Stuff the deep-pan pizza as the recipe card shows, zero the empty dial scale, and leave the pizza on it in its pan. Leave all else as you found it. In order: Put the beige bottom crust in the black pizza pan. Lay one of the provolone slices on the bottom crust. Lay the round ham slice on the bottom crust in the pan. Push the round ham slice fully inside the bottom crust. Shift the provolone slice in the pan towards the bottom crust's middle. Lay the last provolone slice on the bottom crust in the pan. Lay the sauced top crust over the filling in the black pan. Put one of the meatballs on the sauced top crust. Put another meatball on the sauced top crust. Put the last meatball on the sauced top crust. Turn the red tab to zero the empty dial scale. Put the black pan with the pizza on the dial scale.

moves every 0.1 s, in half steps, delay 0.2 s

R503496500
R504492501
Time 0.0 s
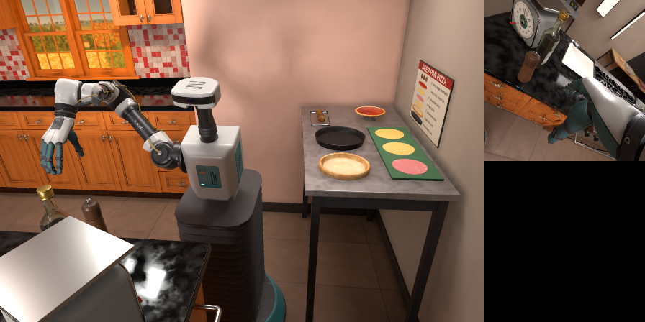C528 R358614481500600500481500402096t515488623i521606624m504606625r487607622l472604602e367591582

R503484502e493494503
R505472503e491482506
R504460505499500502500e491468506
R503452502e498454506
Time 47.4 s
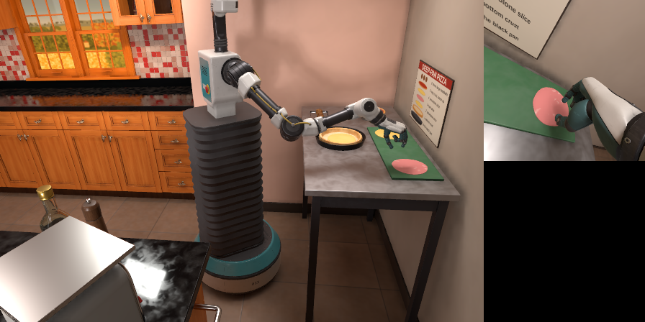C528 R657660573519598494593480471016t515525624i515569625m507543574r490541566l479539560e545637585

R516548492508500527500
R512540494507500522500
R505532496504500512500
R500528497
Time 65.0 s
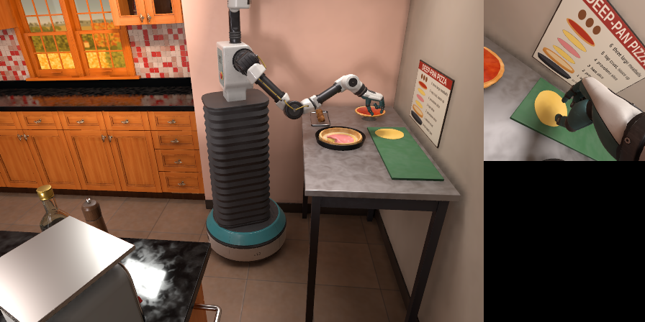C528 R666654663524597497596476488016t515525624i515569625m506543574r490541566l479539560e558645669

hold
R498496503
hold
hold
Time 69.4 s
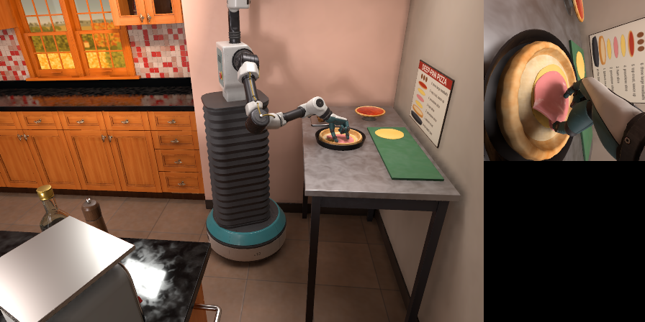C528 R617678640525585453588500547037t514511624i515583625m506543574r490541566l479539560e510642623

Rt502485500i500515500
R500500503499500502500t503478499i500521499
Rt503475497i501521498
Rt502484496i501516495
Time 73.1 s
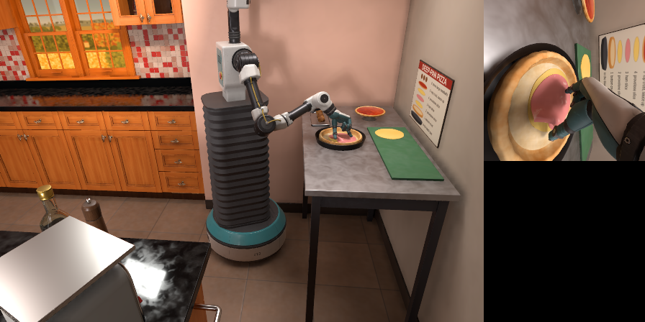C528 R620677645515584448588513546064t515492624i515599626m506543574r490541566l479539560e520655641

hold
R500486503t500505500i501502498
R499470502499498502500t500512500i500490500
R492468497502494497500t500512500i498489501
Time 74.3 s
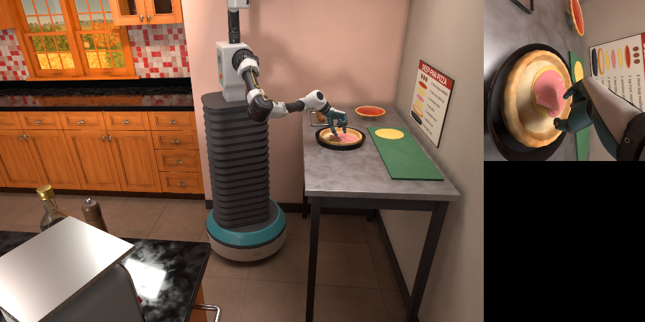C528 R614671642528586457582503558027t515518625i515578625m506543574r490541566l479539560e514616608

Rt501507499i501490498m500500499r500500499l500500499
Rt500500501i499500500m500500501r500500501l500500501
Rt500507499i500494499r500501500l500501500
R500498503t499499500i499502501m500500501r500500501l500500501
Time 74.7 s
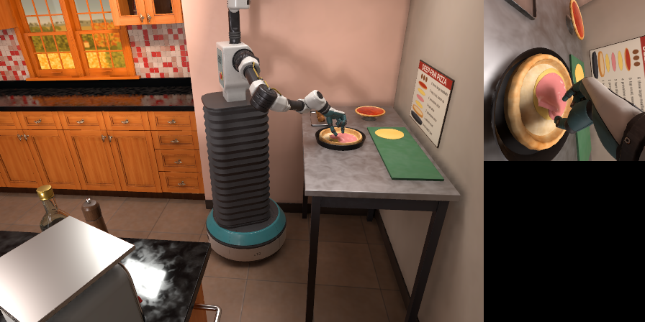C528 R614671644528587459581502559022t515521624i516572625m506544573r490540565l479539559e517608606

R497506508502498497500i500502501
R490520510508498489500t500496501e480510501
R486526510510500485500e473514500
R487524505507500490500e469530505
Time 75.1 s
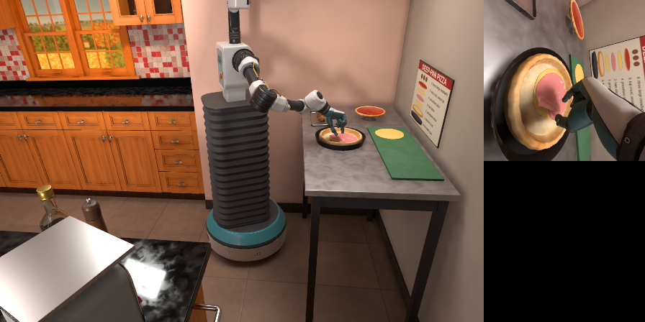C528 R614671644529587459580501559019t515523624i515571625m506543574r490540566l478539560e516609606

R494518501503500495500e468552514
R499516502e469564522
R502512504e478554521
Re489528512
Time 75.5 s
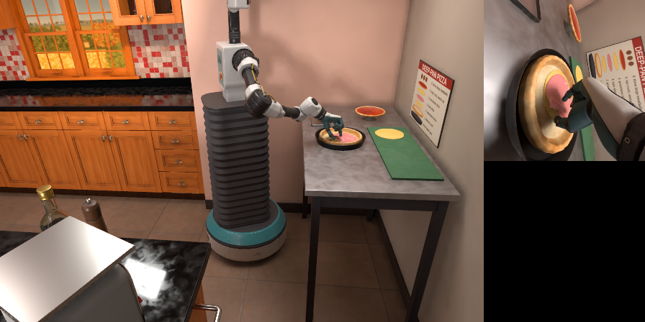C528 R612677645535586464580492559022t515521625i515572626m506543574r490540566l478539560e510616607

hold
hold
Rt502507500i500494500
hold
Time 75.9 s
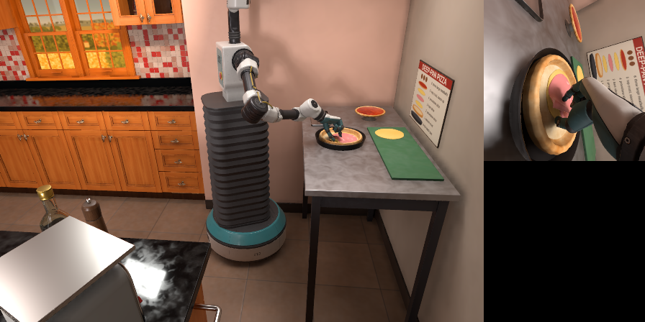C528 R612678645536586464580492559022t514521625i515572626m506543574r490540566l478539560e507623610

Ri500494500
Rt501507500i500494500
Ri500494500
Rt501506500i500494500
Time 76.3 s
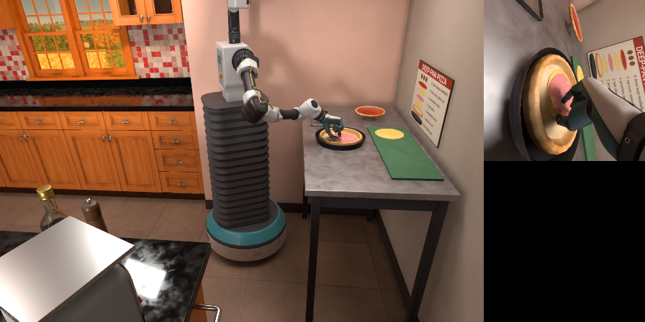C528 R612678645535586464580492559014t514526625i515567626m506543574r490540566l478539560e507623610

Rt501507499i500493499
Rt502507499i501493499
Rt502507500i501493500
Rt501505500
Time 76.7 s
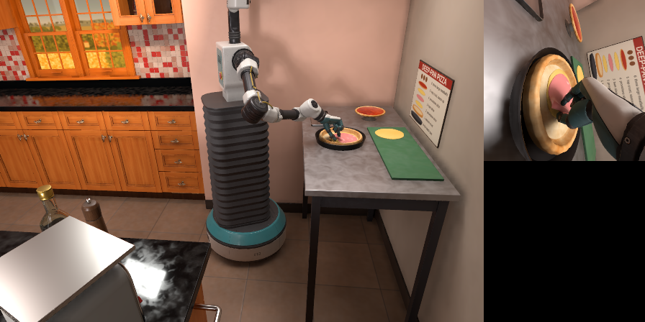C528 R612678645536586464580492559005t514531625i515560626m506543574r490540566l478539560e507623610

Rt501505500i501494500
Rt501506500i501492499
Rt500506500i501491498
Rt500506500i500495499
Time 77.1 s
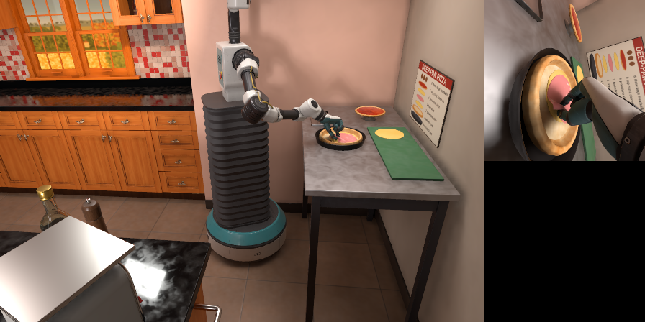C528 R612678645536586464580491560000t515537625i516556627m506543574r490540566l478539560e507623610

Rt500508499
Rt500506498i501492498
Rt501513495i502485495m500500498r500500498l501500498
Rt502519492i504479492m500500497r500500497
Rt502521492i504477491m500500497l501500497
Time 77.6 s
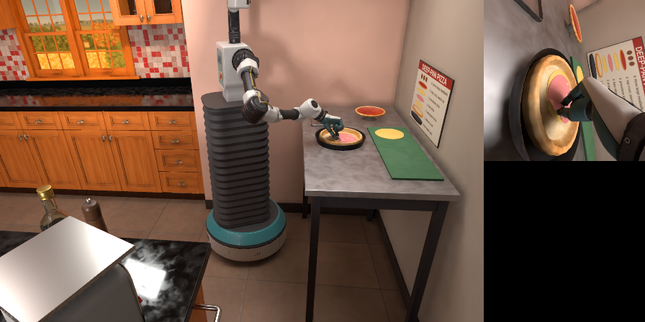C528 R612678645536586464580491559000t514539626i516555627m506543574r490540566l478539560e507623610

Rm500500497r500500497l501500497
Rm500500497r500500497
Rm500500497l501500498
Rm500500497r500500497l500500498
Rm500500497l500500498
R499494502498504503500m500500497r500501497l500500498
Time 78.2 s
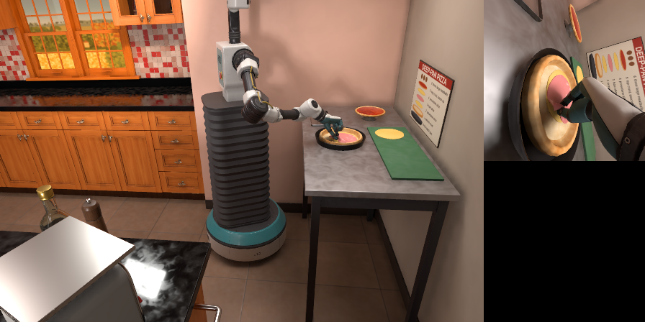C528 R612678645536586464580491560000t515540625i517554626m506544568r490540561l479539555e507623610

R498482499495510507500m500500497l500501498
R500472500493516510500r500501498
R500464500492518511500m500501498
R500464503494518513500r500501498l500501499
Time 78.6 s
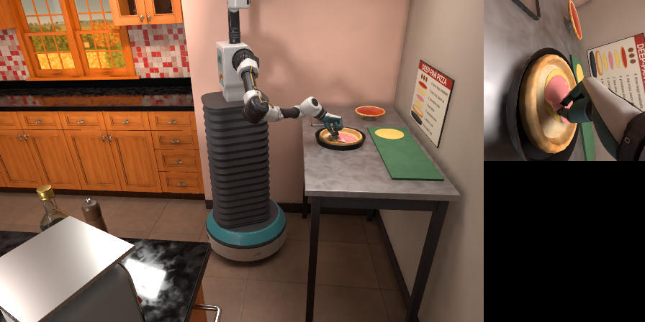C528 R612676644532586461583495556000t515539625i517554626m506544565r490541558l479540553e508623610

R502468501493516510500
R500478503494510508500r499501499l500501499
R500486503497506505500r499502499l500501499
hold
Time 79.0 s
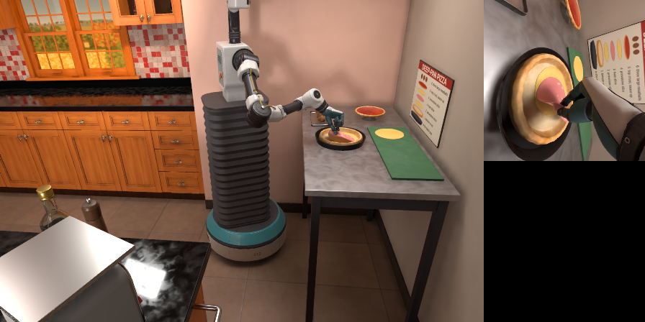C528 R612670644520587454589503546000t515539625i517553626m506545563r490542556l478541552e511630615

hold
R499498502
hold
hold
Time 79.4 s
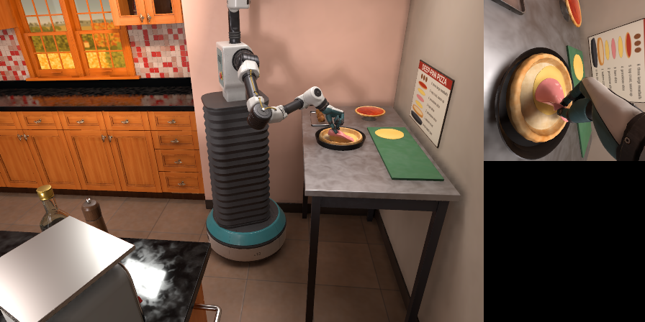C528 R612669644518587453590505544000t515539625i517553626m506545563r490543556l478542551e513633617

hold
hold
R502498504
R504500505
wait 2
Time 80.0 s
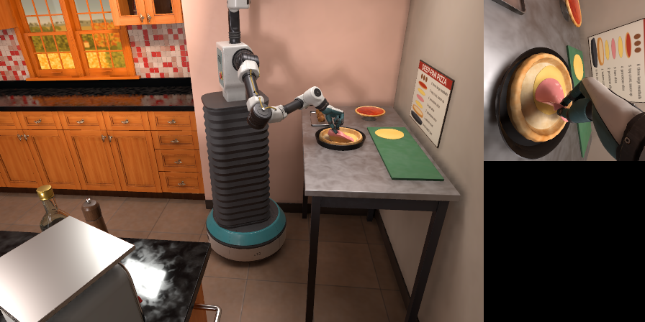C528 R611669644518586453590505544000t515539625i517553626m506545563r490543556l478542551e512633617

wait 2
Rt502521492
Rt501514494i501486494m500500502r500499502l500499501
Rt500499498i499503499m500500506r500499504l500499503
Rt500488499i498516500r500498508l501497506
Rt501485499i499516499m500498506r500499505l501499505
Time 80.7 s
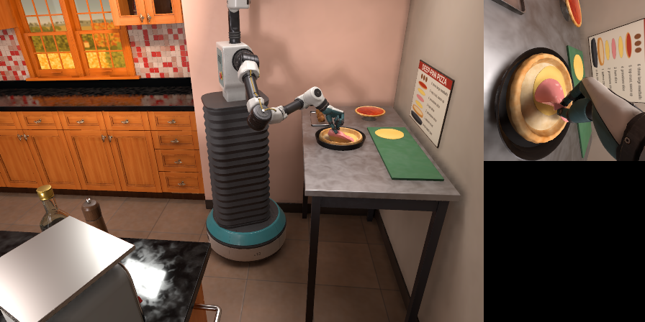C528 R612669644518586453590505544000t515539625i517553626m506545563r490543556l478542551e513635618

Rt501485500i499514499m500499504
Rt500493500i500505499m500499504r500500502l500500502
Rt500498500
Ri500499501m500500502r500500502l500500502
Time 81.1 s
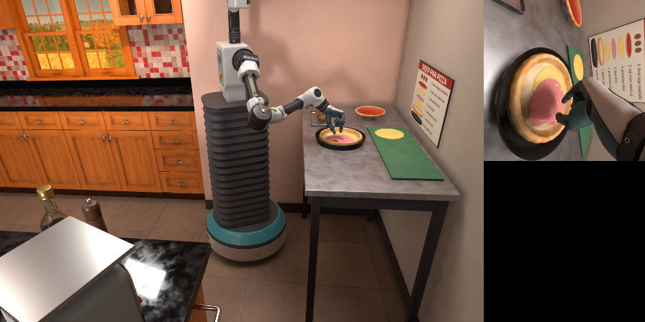C528 R612669644518586453590505544014t515526624i515568625m506543571r490541562l478540557e513635618

Rt500501500r500500502
hold
Rr500499501l501500501
Rr500499501
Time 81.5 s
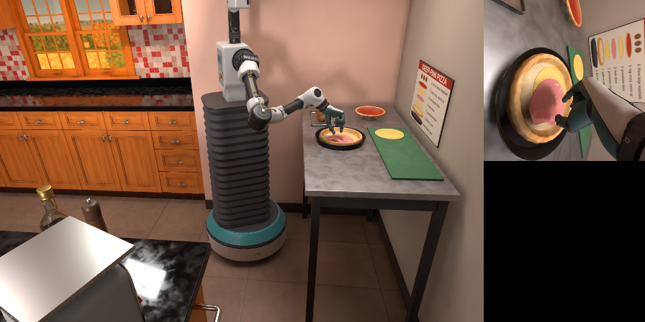C528 R612669644518586453590505544017t515524624i515570626m506543574r490541565l478540559e512635618

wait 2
R499500504505508496500
R498502503512518494500
R495504504519524491500
R493504503521528488500
R493504503522530486500
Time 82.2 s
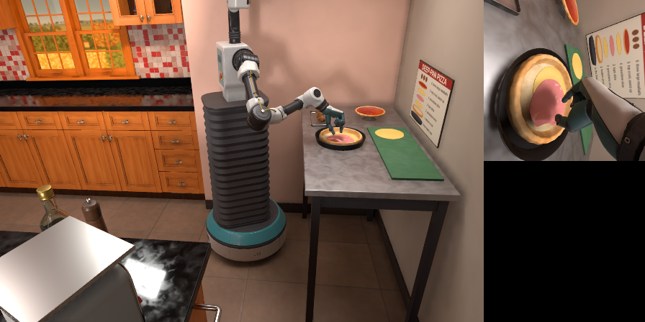C528 R612670644517588456592502539016t515525624i515569626m506543574r490540566l479539559e512635618

R493504503521530488500
R493506503521530488500
R495506504521528488500
R496508502516522492500
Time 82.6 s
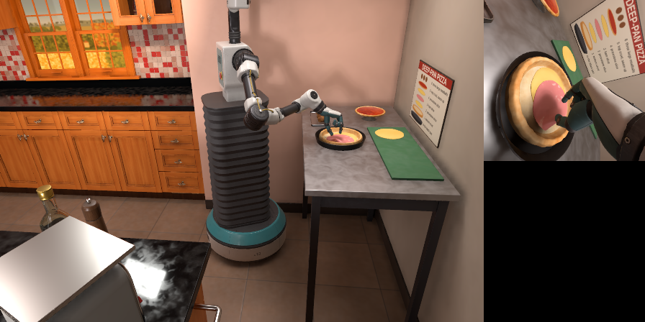C528 R610671645517592466598489518016t515525624i515569626m506543574r490540566l479539559e508635617

R496510502511516495500
R498518503
R499522504501502498500
R500520503
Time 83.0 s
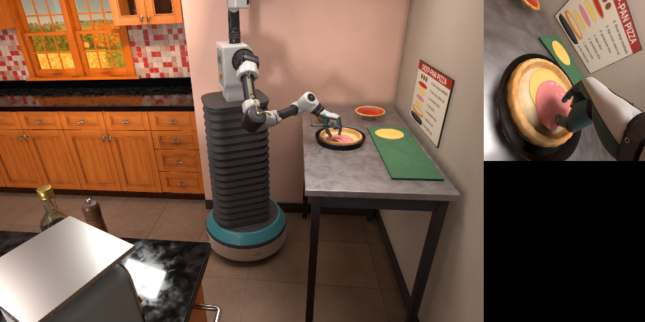C528 R609673645518595474598482500016t515525624i515569626m506543574r490540566l479539559e505638620

R500512503
R500504503
hold
Rt501500501
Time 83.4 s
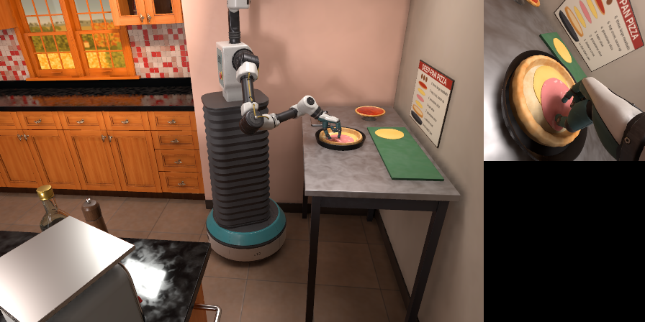C528 R609677645519595475598481499016t515525624i515569626m506543574r490540566l479539559e503643624

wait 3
R502502504t501499500
R506502509
R507500515
R507500517t503500500
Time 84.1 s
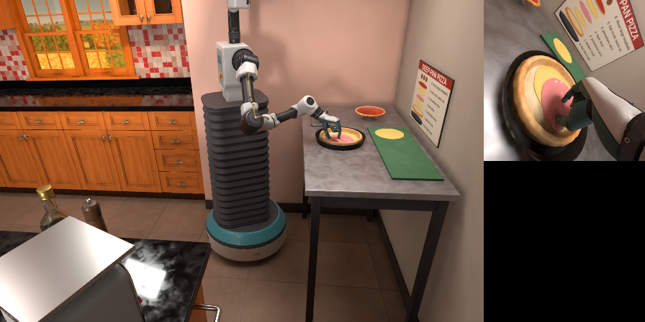C528 R609677645518595475598481499016t514525625i515569626m506543574r490540566l479539559e503643624

R507500517
R507500517t504500500
R507500517t505500500
R507500517
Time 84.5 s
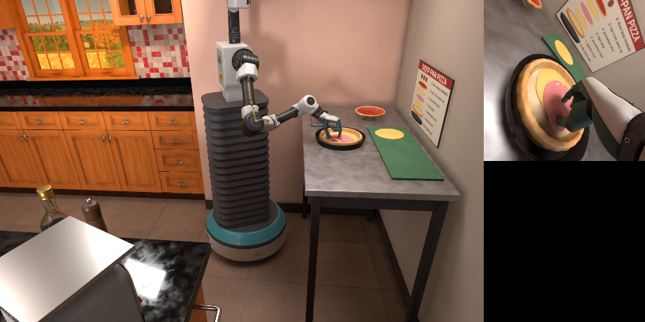C528 R610677648518595475598481499017t513524624i515569626m506543574r490540566l479539559e504649630

R505500513
hold
hold
R500500503t505501501
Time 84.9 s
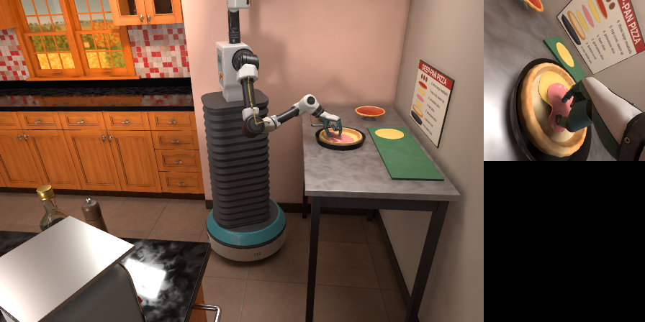C528 R611677651518595475598481499017t514524624i515569626m506543574r490540566l479539559e505654636

hold
hold
R498500499
R493500495
R492500494t504500500
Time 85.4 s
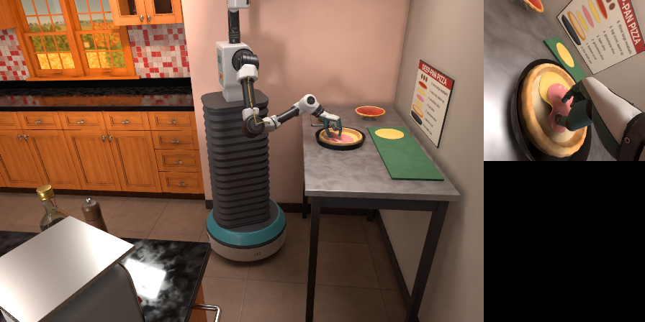C528 R611677651518595475598481499016t515525625i515569626m506543574r490540566l479539559e505654636

R493496493
R498482496t501497500
R505462503501502498500t499497500
R519444511507506497500t497499500
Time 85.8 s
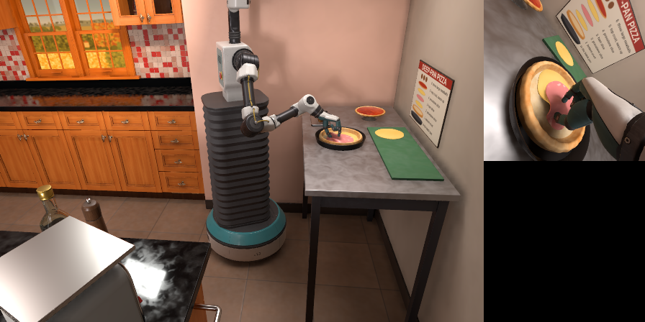C528 R610677649518595475598481499014t519527625i515569626m506543574r490540566l479539559e504651632

R531434515514512498500t497500500
R533438516516512499500t497500500
R530446514511510498500
R517466510507506497500
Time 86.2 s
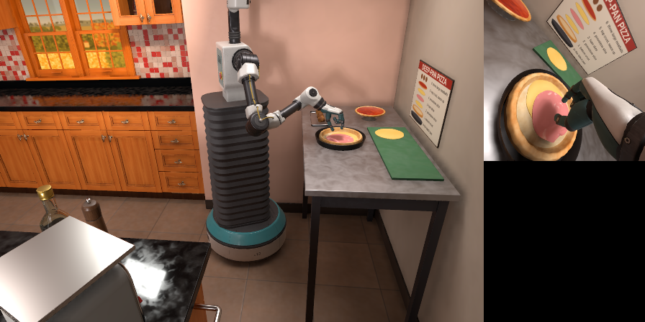C528 R614666651519596480598480492016t516525625i515569626m506543574r490540566l479539559e510648630

R508484506504504498500
R502494504
R500496503
hold
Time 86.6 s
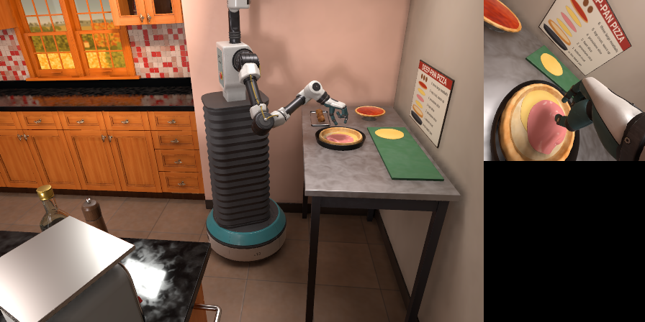C528 R617660652519597484597479487016t515525625i515569626m506543574r490540566l479539559e517648631

hold
hold
R523488506502500501500
R549480507503500500500
R575480511504500498500
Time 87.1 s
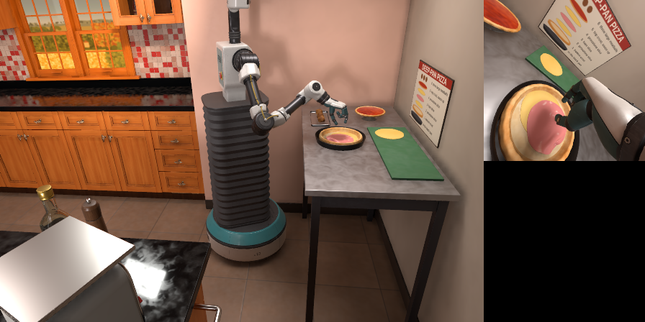C528 R618660652519597484597479487016t515525625i515569626m506543574r490540566l479539559e517649632

R590486515507500497500
R597490515507500497500
R598494513505500496500
R598498513506500495500
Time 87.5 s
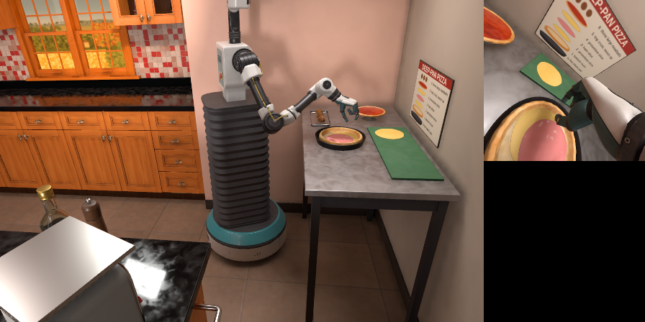C528 R634657654520597488597479486016t515525625i515569626m506543574r490540566l479539559e530653645

R596500514506500495500
R594498513506500495500
R590498512506500495500
R572498509505500496500
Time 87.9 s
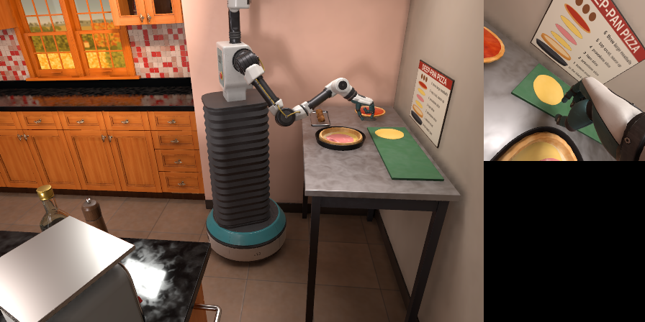C528 R654658657522597493596478486016t515525625i515569626m506543574r490540566l479539559e547652659

R550498506
R528496502502500497500
R510496503
hold
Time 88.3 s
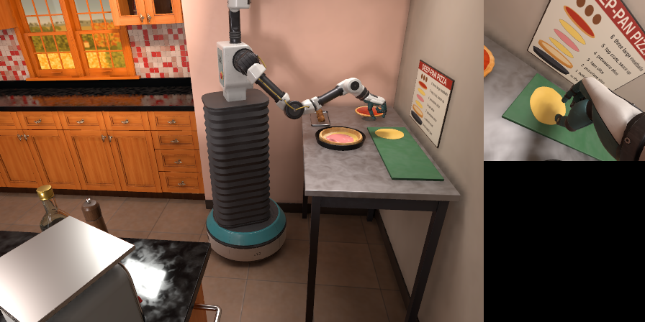C528 R668658659523597496596477485016t515525625i515569626m506543574r490540566l479539559e558645668

R497496500
hold
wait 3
R496494499
hold
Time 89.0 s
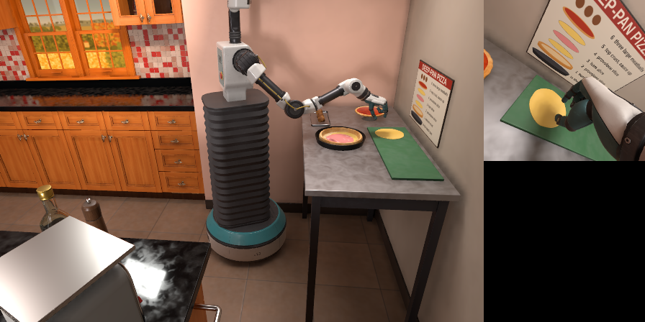C528 R669658659524597497596476485016t515525625i515569626m506543574r490540566l479539559e559644668

R494494501
hold
hold
hold
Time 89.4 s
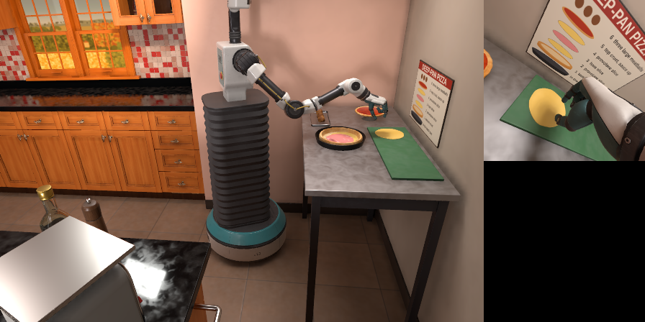C528 R669658658524597497596476485016t515525625i515569626m506543574r490540566l479539559e559644668

R503512500501500508500
R510530500502500518500
R516546499504500525500
R516554499505500528500
R513550499503500527500
